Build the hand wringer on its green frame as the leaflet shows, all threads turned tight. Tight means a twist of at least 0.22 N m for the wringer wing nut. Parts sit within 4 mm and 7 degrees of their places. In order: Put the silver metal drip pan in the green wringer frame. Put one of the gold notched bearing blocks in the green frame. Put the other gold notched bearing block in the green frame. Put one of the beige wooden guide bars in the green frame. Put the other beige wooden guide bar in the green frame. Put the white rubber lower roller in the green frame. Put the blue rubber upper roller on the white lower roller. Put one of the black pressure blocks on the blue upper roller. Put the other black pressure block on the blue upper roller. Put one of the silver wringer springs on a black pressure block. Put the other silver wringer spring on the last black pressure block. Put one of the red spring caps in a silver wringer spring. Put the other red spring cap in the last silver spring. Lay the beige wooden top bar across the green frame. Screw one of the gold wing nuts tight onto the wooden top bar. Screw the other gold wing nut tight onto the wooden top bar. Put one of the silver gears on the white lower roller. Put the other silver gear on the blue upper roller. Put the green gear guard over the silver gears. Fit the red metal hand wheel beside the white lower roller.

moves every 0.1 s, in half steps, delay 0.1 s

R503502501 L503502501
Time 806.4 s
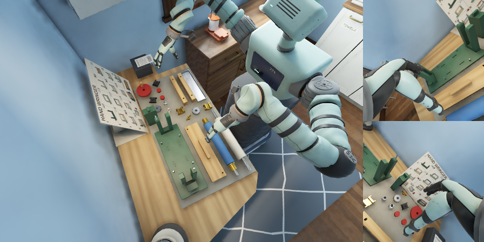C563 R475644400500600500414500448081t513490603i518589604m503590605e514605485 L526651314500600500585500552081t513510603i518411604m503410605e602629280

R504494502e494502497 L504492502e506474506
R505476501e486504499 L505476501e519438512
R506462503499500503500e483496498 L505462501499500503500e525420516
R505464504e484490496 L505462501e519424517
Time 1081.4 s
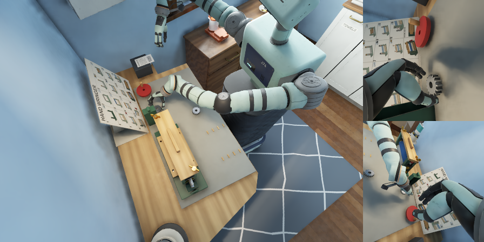C563 R468640429500600500458500409023t513522604i517558605m503557605e511627508 L451710381483587454594500465055t512495605i517427605m504427605e536653346

L502518499
L503510498
hold
Li501500500
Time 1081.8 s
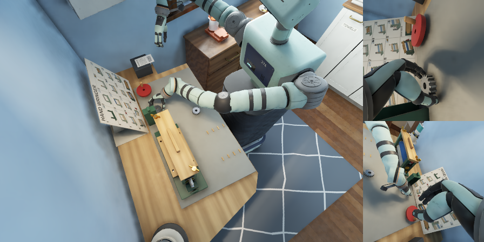C563 R468640429500600500458500409023t513522604i517558605m503557605e511627508 L451713381483588455594501465055t512495605i517427605m504427605e536654347

Lt500496500i501505500m500505500
hold
Lm500505500
Lt500496500i500505500m500505500
Lt500496500i500505500m500505500
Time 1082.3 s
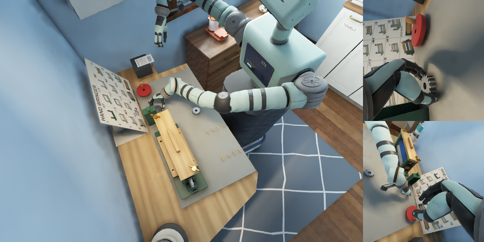C563 R468640429500600500458500409023t513522604i517558605m503557605e511627508 L451713381482588455594501465049t513491605i517428605m504432605e536654347

Lt500496500i500505500m500505500
Lt500496500i501505500m500505500
Lt500496500i501505500m500505500
Lt500496500m500501500
Lt500501500
Li500505500m500499499
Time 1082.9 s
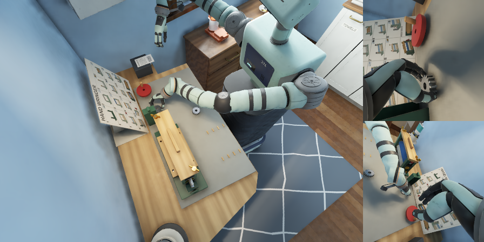C563 R468640429500600500458500409023t513522604i517558605m503557605e511627508 L451713381482588455594501465042t513487605i517431605m504436606e536654347

hold
Li501500500m500501500
Lt500492499i500504500m500504500
Lt501485497i500509499m500506499
Lt501480496i500513499m500508498
L503498498
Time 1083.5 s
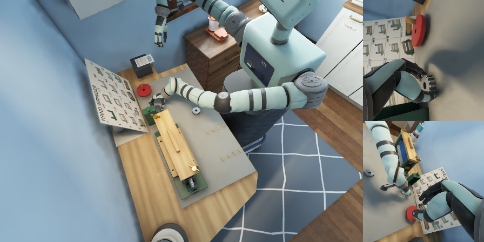C563 R468640429500600500458500409023t513522604i517558605m503557605e511627508 L451713381482588455594501465036t513484604i517434605m503436606e536654347

L503492498t501482496i500510498m500512497
L503480498t500485497i500508499
L503466498t500488498i500505499m501510498
L503458498m501509498
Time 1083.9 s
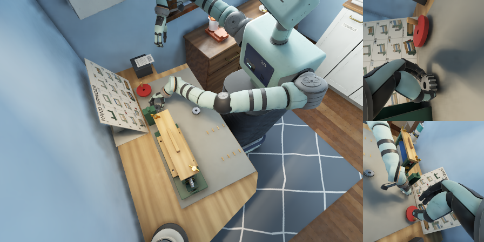C563 R468640429500600500458500409023t513522604i517558605m503557605e511627508 L451710381483588455594501465034t514484604i518437605m503437606e536652346

L504456500t499485497i500506499
L504466500t499483496i500507499m500510497
L503484501t499481496i500508499m500511497
hold
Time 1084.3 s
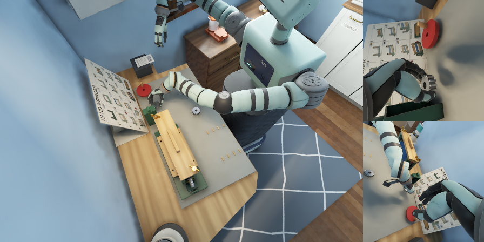C563 R468640429500600500458500409023t513522604i517558605m503557605e511627508 L452702381483588455594501465034t513484604i518437605m503437606e535648343

hold
Lt500481495
L518500495503498501500
L549498486509494500500
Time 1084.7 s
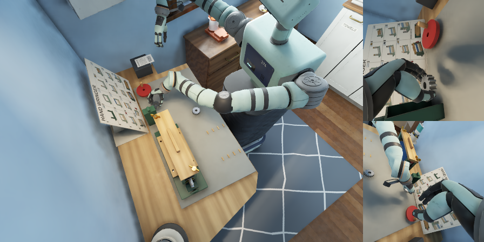C563 R468640429500600500458500409023t513522604i517558605m503557605e511627508 L452702381483588456594501465034t513483605i518437605m503437606e535648344

L578498476517492497500e508480413
L594498471521490497500
L600498466523488496500
L600496461525486495500
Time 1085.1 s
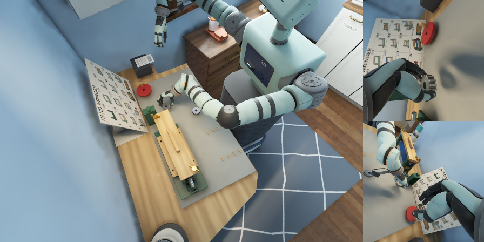C563 R468640428500600500458500409023t513522604i517558605m503557605e511627508 L469701376485593466596505472034t513483604i518437605m503437606e537645326

L595498453527484494500
L589500442528484493500
L582500434530484492500
L574500428531482494500e571496406
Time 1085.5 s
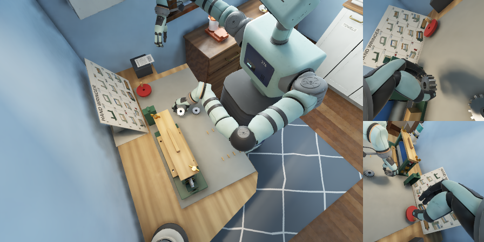C563 R468640429500600500458500409023t513522604i517558605m503557605e511627508 L489700366491599486598507484034t513483604i518437605m503437606e547647305

L565500424531482494500e581494412
L557502419531484494500e591494418
L549502417532484496500t499482496m501512496e600490425
L544502412532482496500
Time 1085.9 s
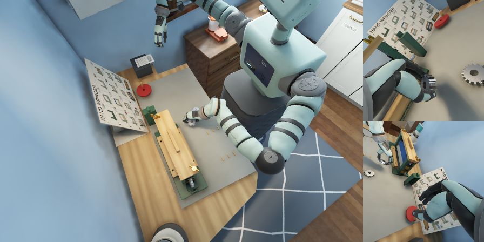C563 R468640428500600500458500409023t513522604i517558605m503557605e511627508 L503700350495599509600506498034t513483604i518437605m503437606e565648285

L539502411532482496500
L539502411532484496500
L540502413532484496500
L538504414532484496500
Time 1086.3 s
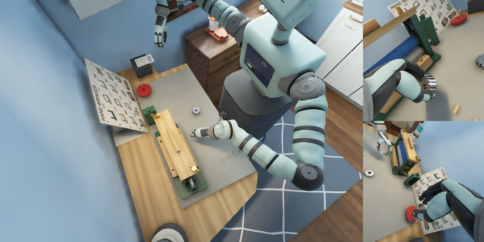C563 R468640428500600500458500409023t513522604i517558605m503557605e511627508 L512700331495594532599501512034t512484605i518438605m503437606e589645273

L535504413531484494500
L533504412531484494500
L530504411530482497500
L521504407530482497500
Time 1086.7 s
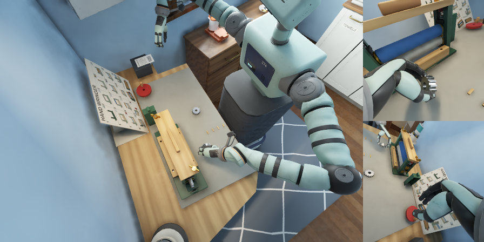C563 R468640428500600500458500409023t513522604i517558605m503557605e511627508 L519700312493584554597493523034t512484605i518438605m503437606e608638270

L512504403530484497500
L503504401530484497500
L494502400530484497500
L483502402530484499500
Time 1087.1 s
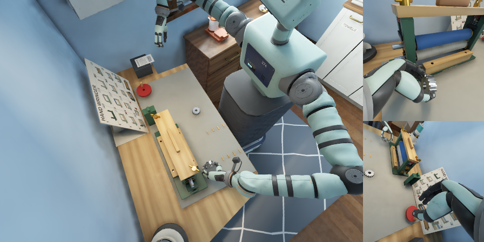C563 R468640428500600500458500409023t513522604i517558605m503557605e511627508 L521701291487570570593484534034t512484605i518438605m503437606e616639270

L473502405527486499500e474562503
L463502406526488497500t502481495i498507498m501512496e455576510
L456504410523486496500e432570514
L448504421521486497500e409556522
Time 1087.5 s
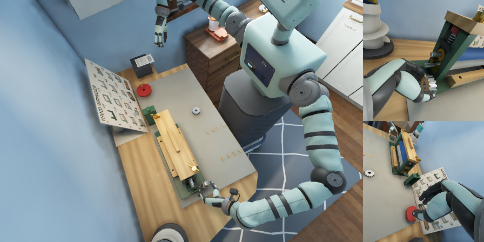C563 R468640428500600500458500409023t513522604i517558605m503557605e511627508 L514700269480554582589475538034t512484604i518438605m503437606e611654271

L449502455517490497500e413542525
L458502510508494498500e454528517
L470502536502496499500e489516509
L486498524e497504502
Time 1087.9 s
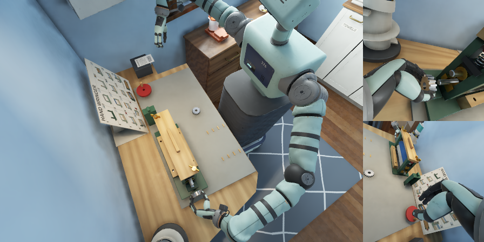C563 R468640428500600500458500409023t513522604i517558605m503557605e511627508 L504701263475545586586469541034t513483604i517437605m503437606e596665275

L498498508
L501500502500500500500
hold
L499500505
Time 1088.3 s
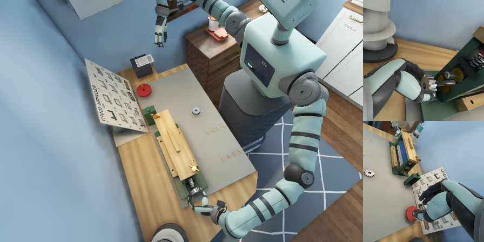C563 R469640428500600500458500409023t513522604i517558605m503557605e511627508 L503700264475545586586469541034t513483604i517437605m503437606e596666276

L496500509504500502500
L497498511505500504500
L499498510500500509500e503516505
L499500510496500514500
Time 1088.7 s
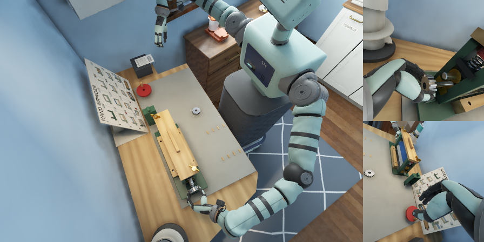C563 R468640428500600500458500409023t513522604i517558605m503557605e511627508 L502700266474543587586470541034t513483604i517437605m503437606e596666276

L500500507494500517500
L501500506491500521500t500482496i500507499
L502500508491500521500
L502500508491500521500
